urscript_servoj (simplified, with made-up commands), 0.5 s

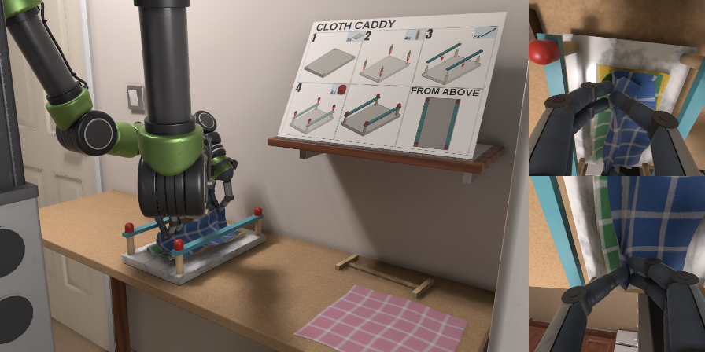R joints -40 1 92 42 -62 120, 378 142 89, 0 19 -98, 0 -98 -19, 0, tips 0 5 142, 12 21 146, -12 21 146. L joints -3 18 74 39 -90 93, 578 129 95, 0 2 -100, 0 -100 -2, 0, tips 0 1 143, 12 -13 146, -12 -15 145. Torso joints 769. Base. Camera -353 -702 501, 79 57 -24, 59 -81 1
right: servoj([-0.7040, 0.0158, 1.6028, 0.7332, -1.0764, 2.1024])
right: rq_move(255)
right: set_thumb([0.000, 0.005, 0.142])
right: set_index([0.012, 0.021, 0.146])
right: set_middle([-0.012, 0.021, 0.146])
left: servoj([-0.0521, 0.3173, 1.2879, 0.6789, -1.5665, 1.6287])
left: rq_move(255)
left: set_thumb([0.000, 0.001, 0.143])
left: set_index([0.012, -0.013, 0.146])
left: set_middle([-0.012, -0.015, 0.145])
set_torso([0.769])
set_base([0.000, 0.000, 0.0000])

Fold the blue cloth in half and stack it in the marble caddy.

right: servoj([-0.7254, 0.0386, 1.5333, 0.7577, -1.0185, 2.0751])
right: set_thumb([0.000, 0.014, 0.137])
right: set_index([0.012, 0.011, 0.143])
right: set_middle([-0.012, 0.012, 0.143])
left: servoj([-0.0330, 0.3220, 1.2448, 0.6632, -1.5479, 1.5899])
left: set_thumb([0.000, -0.009, 0.138])
left: set_index([0.012, -0.003, 0.142])
left: set_middle([-0.012, -0.008, 0.143])
set_base([0.000, 0.000, -0.0002])
